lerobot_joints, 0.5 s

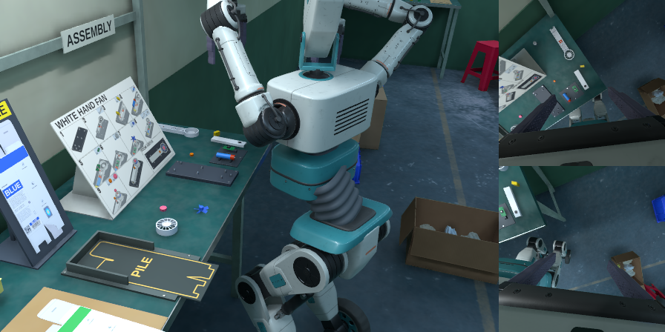R joints 17 129 16 115 -41 101 -150, 271 -347 261, 0 0 -100, 0 -100 0, 128. L joints 141 -1 -114 55 145 -103 51, 441 1 319, 0 0 -100, 0 -100 0, 128. Torso joints 231. Base. Camera -705 1130 755, 59 -66 -47, -73 -68 4
{"right_j1.pos": 16.8, "right_j2.pos": 128.6, "right_j3.pos": 15.7, "right_j4.pos": 115.2, "right_j5.pos": -40.7, "right_j6.pos": 100.5, "right_j7.pos": -150.4, "right_grip.pos": 100, "left_j1.pos": 141.3, "left_j2.pos": -1.0, "left_j3.pos": -114.2, "left_j4.pos": 54.8, "left_j5.pos": 144.6, "left_j6.pos": -103.2, "left_j7.pos": 51.0, "left_grip.pos": 100, "t1.pos": 231.5, "forward.pos": 0.0, "left.pos": 0.0, "turn_left.pos": 0.0}

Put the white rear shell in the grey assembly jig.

{"right_j1.pos": 16.9, "right_j2.pos": 128.6, "right_j3.pos": 15.7, "right_j4.pos": 115.3, "right_j5.pos": -40.7, "right_j6.pos": 100.4, "right_j7.pos": -150.3, "right_grip.pos": 100, "left_j1.pos": 141.4, "left_j2.pos": -1.0, "left_j3.pos": -114.2, "left_j4.pos": 54.7, "left_j5.pos": 144.6, "left_j6.pos": -103.3, "left_j7.pos": 51.0, "left_grip.pos": 100, "t1.pos": 231.5, "forward.pos": 0.0, "left.pos": 0.0, "turn_left.pos": 17.9}
